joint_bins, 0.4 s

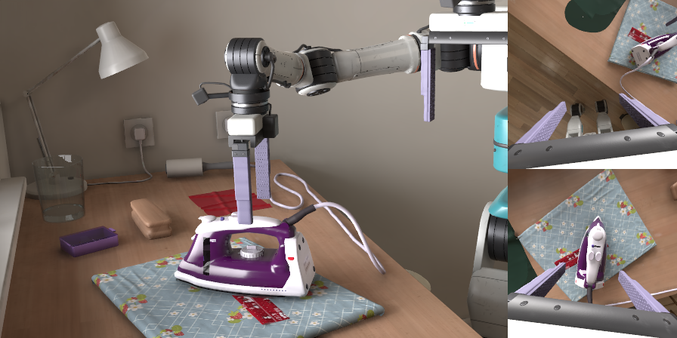R joints 80 46 -62 59 -107 105 -99, 567 -423 174, -1 0 -100, -95 -31 1, 128. L joints 118 -6 -92 64 117 -98 72, 432 -86 326, 0 0 -100, 0 -100 0, 128. Torso joints 309. Camera 1655 267 587, -82 -52 -26, -52 85 -5

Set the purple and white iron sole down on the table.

122 128 127 130 128 122 130 175 128 128 128 128 128 128 128 255 128
